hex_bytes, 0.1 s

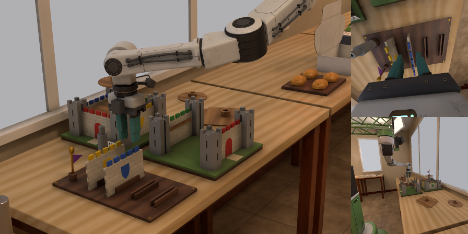R -141 621 1499, 3 100 -2, 80 -4 -59, 34. Base. Camera 771, -1 35 93, 100 2 0

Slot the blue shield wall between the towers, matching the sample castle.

792814811800800800A2D800800800
